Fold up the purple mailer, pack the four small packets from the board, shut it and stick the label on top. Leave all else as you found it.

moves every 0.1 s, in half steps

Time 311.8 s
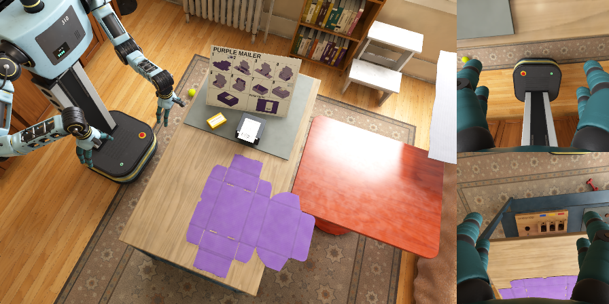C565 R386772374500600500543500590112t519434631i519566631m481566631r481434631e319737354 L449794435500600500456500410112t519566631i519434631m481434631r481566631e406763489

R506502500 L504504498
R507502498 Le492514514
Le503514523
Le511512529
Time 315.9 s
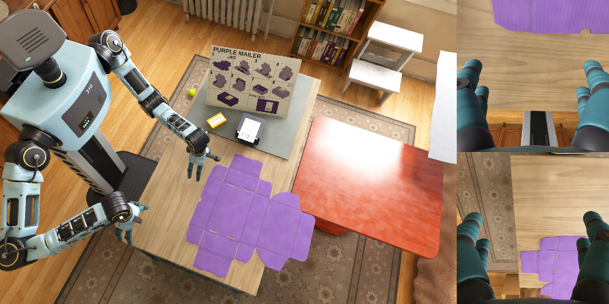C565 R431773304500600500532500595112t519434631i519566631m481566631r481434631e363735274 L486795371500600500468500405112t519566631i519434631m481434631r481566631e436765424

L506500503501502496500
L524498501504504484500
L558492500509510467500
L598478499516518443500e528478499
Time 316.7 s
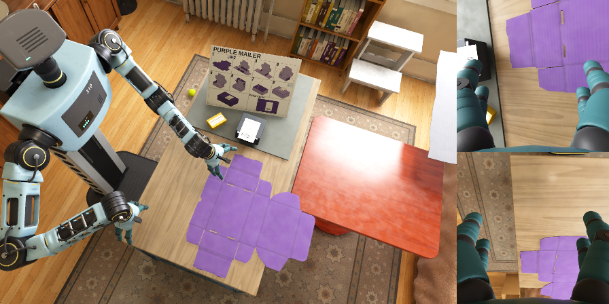C565 R431773304500600500532500595112t519434631i519566631m481566631r481434631e363735274 L517783371555582513459541419112t519566631i519434631m481434631r481566631e444759425

L694248453609588339500e567434520
L649210418640594330500e567426525
L586208378675594327500e567418531
L521254344706586326500e566410535
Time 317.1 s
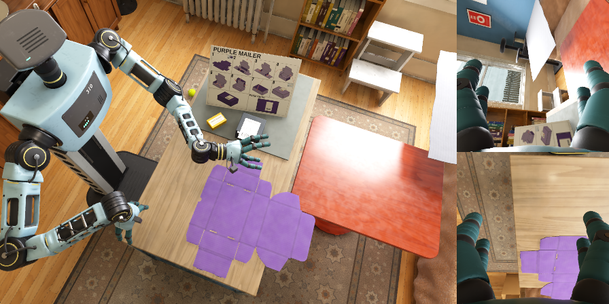C565 R431773304500600500532500595112t519434631i519566631m481566631r481434631e363735274 L546739360600499501502599486112t519566631i519434631m481434631r481566631e455747428

L482342334735570331500e562402542
L479456359755548339500e555396544
L508558416761528353500e548394545
L542626485750514376500e539396540
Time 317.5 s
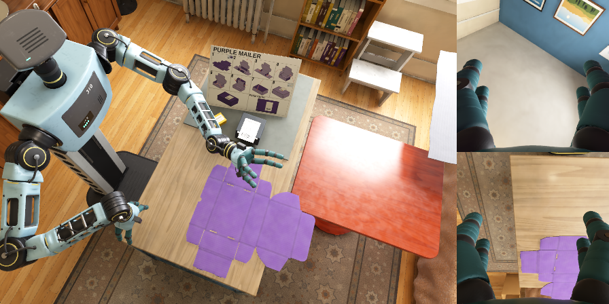C565 R431773304500600500532500595112t519434631i519566631m481566631r481434631e362735274 L543721333565465433575512566112t519566631i519434631m481434631r481566631e463732433

L563648546727502407500
L567636589698492434500e519412529
L562604614670480455500e513418518
L560566631642470464500e510424512
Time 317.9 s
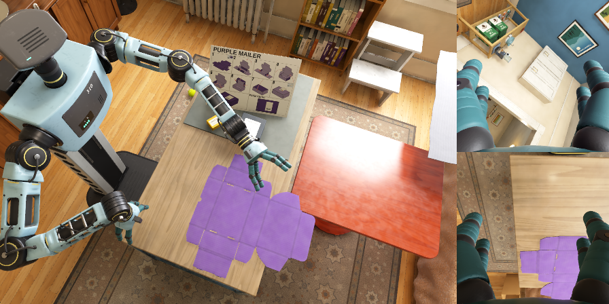C565 R431773304500600500532500595112t519434631i519566631m481566631r481434631e362735274 L552742339560520423560425528112t519566631i519434631m481434631r481566631e467720438

L559530639618462469500
L554500637597460471500
L545482621576464473500
L534474598557470477500
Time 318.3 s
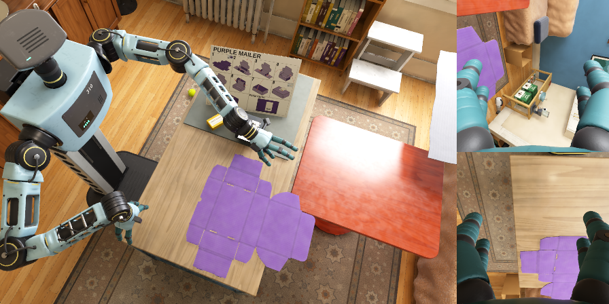C565 R431773304500600500532500595112t519434631i519566631m481566631r481434631e362735274 L563747363580547463543412480112t519566631i519434631m481434631r481566631e468711440

L522476567538478483500
L509484539522486491500
hold
hold
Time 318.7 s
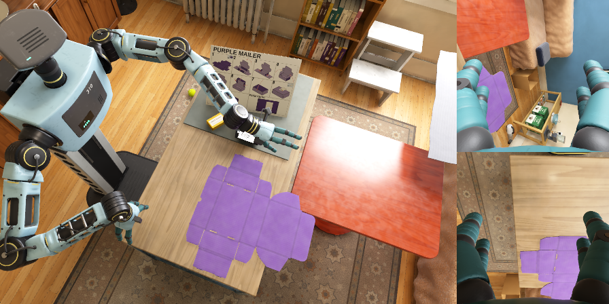C565 R431773304500600500532500595112t519434631i519566631m481566631r481434631e362735274 L566744372586546479539413469112t519566631i519434631m481434631r481566631e467708440

L497502503
hold
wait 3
L496502504
L494502506
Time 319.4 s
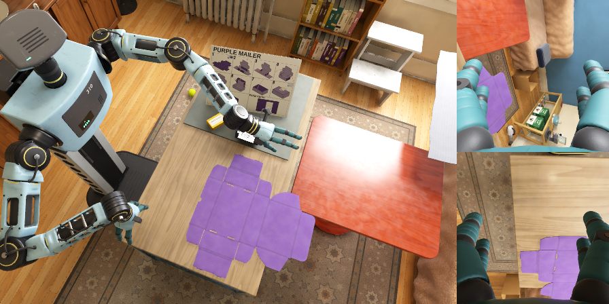C565 R431773304500600500532500595112t519434631i519566631m481566631r481434631e362735274 L566744372586546480539414468112t519566631i519434631m481434631r481566631e467708440

hold
hold
hold
hold
R501502501
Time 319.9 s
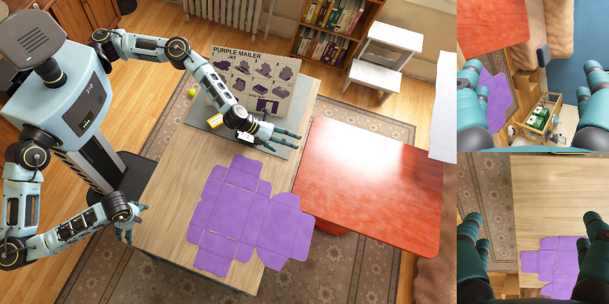C565 R431773304500600500532500595112t519434631i519566631m481566631r481434631e362735274 L566744372586546480539414469112t519566631i519434631m481434631r481566631e468708440

R511502497497504494500
R529502487494510486500
R553500473489516476500
R578496458486524465500
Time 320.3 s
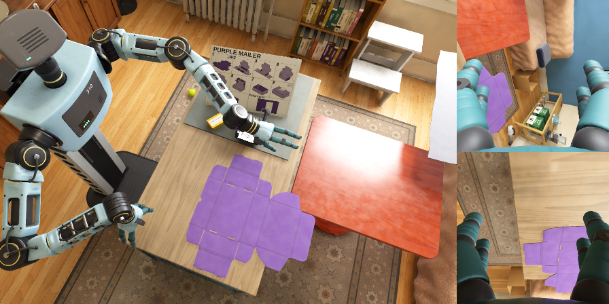C565 R437773301507600496537501593112t519434631i519566631m481566631r481434631e363735274 L566744372586546480539414468112t519566631i519434631m481434631r481566631e468708440

R602490442482530452500e520504502
R625478423476534441500e523504502
R643462407470536430500e527504504
R656440394464536419500e531506505
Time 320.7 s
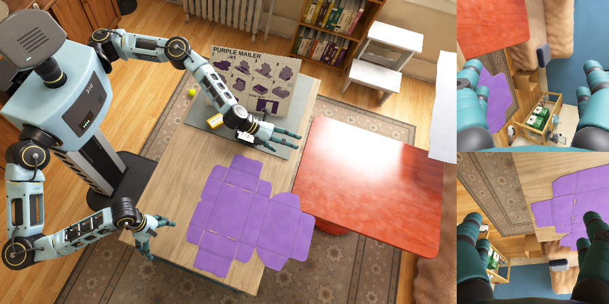C565 R458769288535592480554498584112t519434631i519566631m481566631r481434631e367736275 L566744372586546480539414469112t519566631i519434631m481434631r481566631e468708440

R661414383457534409500e534506505
R658386380452528402500e537506508
R653356386445520398500e541506509
R640332402437508398500e546504510
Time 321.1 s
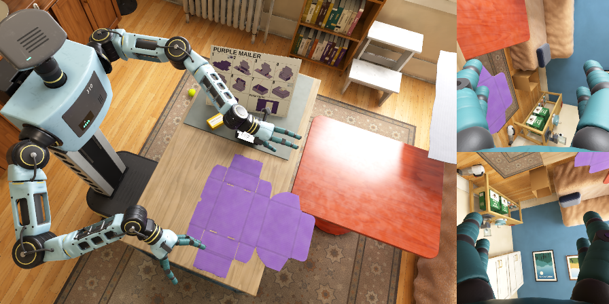C565 R485750268569556453563487577112t519434631i519566631m481566631r481434631e373737276 L566744372586546480539414468112t519566631i519434631m481434631r481566631e468708440

R627316430428496401500e547504512
R612308466421482409500e551502513
R601316507413470420500e553498514
R590336550408458437500e556496517
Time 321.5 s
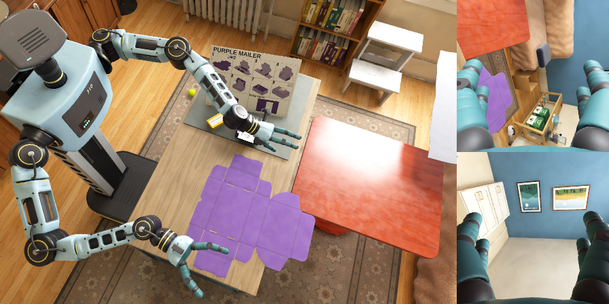C565 R504719261586496449550494586112t519434631i519566631m481566631r481434631e381738278 L566744372586546480539414468112t519566631i519434631m481434631r481566631e468708440

R586372587403450457500e557494518
R582418614399446479500e559490520
R582468625398446500500e560488521
R581518621400452521500e559484523
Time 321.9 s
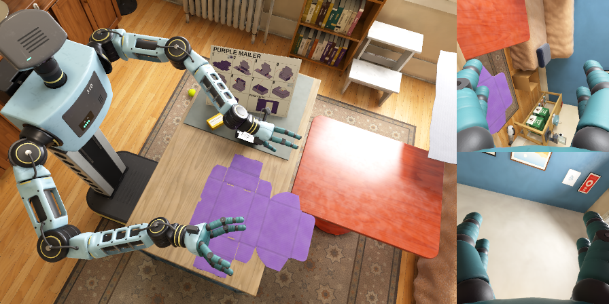C565 R516705276593467481529531590112t519434631i519566631m481566631r481434631e389736281 L566744372586546480539414468112t519566631i519434631m481434631r481566631e468708440

R578564604405460539500e557480524
R570598575408472553500e554478524
R559618540412484563500e550474523
R547628503418498569500e549470521
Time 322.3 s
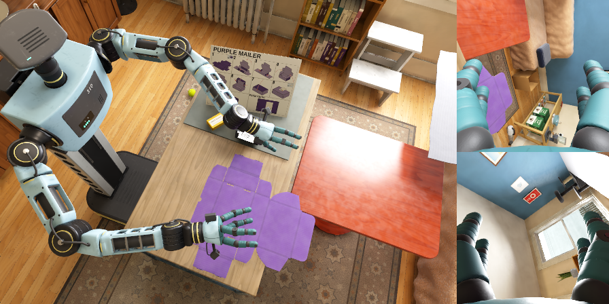C565 R529720291599494513497580560112t519434631i519566631m481566631r481434631e397734284 L566744372586546480539414469112t519566631i519434631m481434631r481566631e468707440

R532626467427510568500e546472521
R518612440434520567500e540472522
R504594424442526561500e536474520
R494572417448532552500e534476519
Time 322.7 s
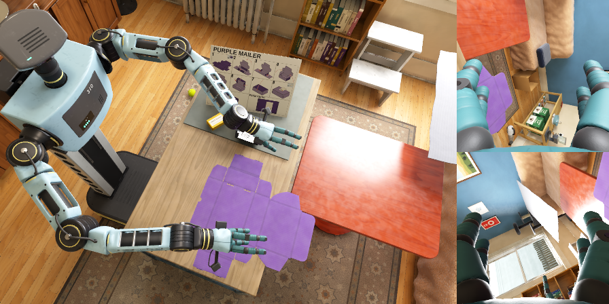C565 R533738282595530499471591530112t519434631i519566631m481566631r481434631e403730287 L566745372586546480539414468112t519566631i519434631m481434631r481566631e468708440

R487552415456532544500e530476518
R484536424461532535500e527480518
R483522437470526526500e522484515
R485512455478520518500
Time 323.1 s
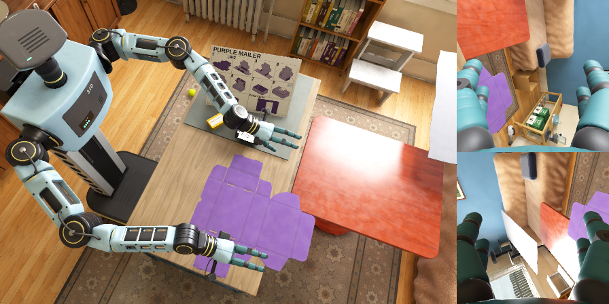C565 R531745269586545477458589517112t519434631i519566631m481566631r481434631e406727289 L566744372586546480539414469112t519566631i519434631m481434631r481566631e468708440

R488506472486514512500
hold
hold
hold
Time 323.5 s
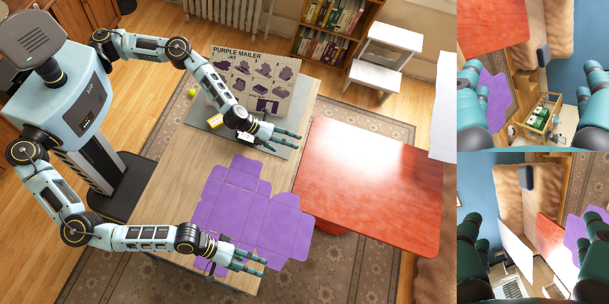C565 R530745267584547472456588515112t519434631i519566631m481566631r481434631e407727290 L566744372586546480539414469112t519566631i519434631m481434631r481566631e468708440

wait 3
R496500504
R494500506
hold
hold
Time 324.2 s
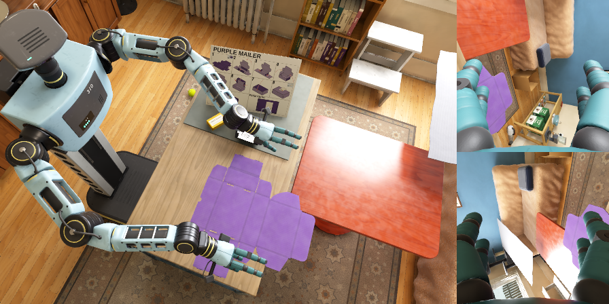C565 R530745267583547471456588515112t519434631i519566631m481566631r481434631e407727289 L566744372586546480539414469112t519566631i519434631m481434631r481566631e468708440

hold
hold
R497504503 L496504502
R497512503e504508504 L496512502e498514496
R497524503e504522504 L496524502e498526496
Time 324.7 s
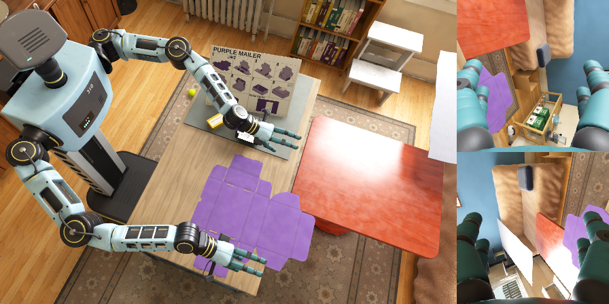C565 R530746267583547471456588515112t519434631i519566631m481566631r481434631e407727289 L566745372586546480539414469112t519566631i519434631m481434631r481566631e468708440

R496538502e504536504 L497538503e498540496
R496550502e504544504 L497550503e498548496
R497562503e504550504 L497562503e500554494
R497564503e506554506 L497566503e500558494
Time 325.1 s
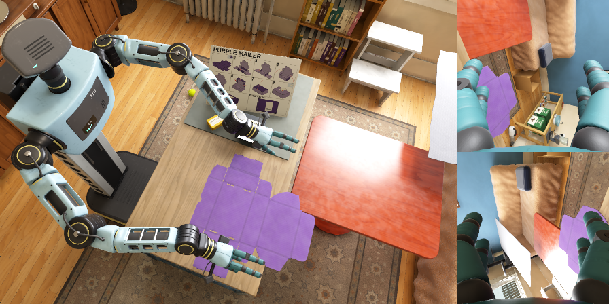C565 R530754267583547471455588515112t519434631i519566631m481566631r481434631e407734289 L566753372586546480539414468112t519566631i519434631m481434631r481566631e468715440

R497558503e506552506 L497560503e500556494
R497550503e506548506 L497552503e498552496
R497546503e506544503 L494548503e498548496
R497552503e506548503 L494554503e498552496
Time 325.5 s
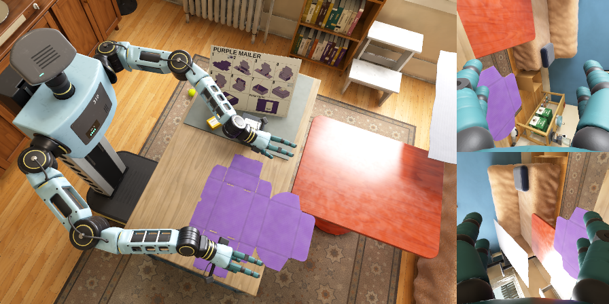C565 R530763267583547471456588515112t519434631i519566631m481566631r481434631e407742290 L566762372586546480539414468112t519566631i519434631m481434631r481566631e468724440

R497558503e506554503 L497558503e498556496
R497560503e504558504 L497562503e500560494
R497560503e504556504 L497560503e500560494
R497556503e504554504 L497556503e498558496
